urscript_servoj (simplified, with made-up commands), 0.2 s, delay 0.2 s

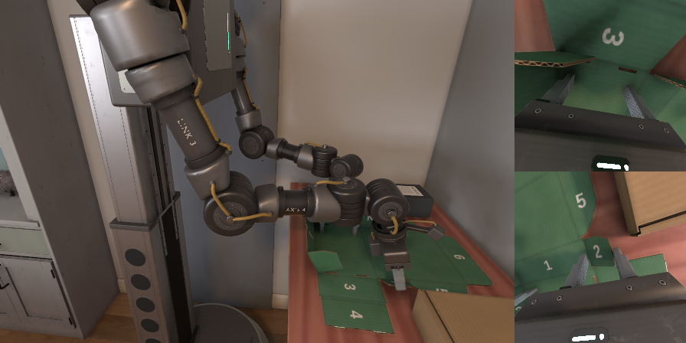R joints 14 -6 -13 79 13 -75 7, 561 -139 53, 32 7 -94, -9 -99 -11, 47. L joints 14 -5 -19 75 -20 -90 -51, 463 91 15, 0 0 -100, 100 -1 0, 90. Torso joints 926. Base. Camera 304 -663 513, -12 92 -38, 99 13 0
right: servoj([0.2528, -0.1133, -0.2202, 1.3787, 0.2201, -1.3122, 0.1167])
right: rq_move(147)
left: servoj([0.2395, -0.0846, -0.3278, 1.3155, -0.3560, -1.5727, -0.8874])
left: rq_move(46)
set_torso([0.926])
set_base([0.000, 0.000, 0.0000])

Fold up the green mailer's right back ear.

right: servoj([0.3009, -0.0473, -0.6283, 1.3965, 0.4737, -1.2781, 0.2688])
right: rq_move(149)
left: servoj([0.2462, -0.0762, -0.3399, 1.2707, -0.3486, -1.5313, -0.8834])
set_torso([0.925])
set_base([0.000, 0.000, -0.0001])
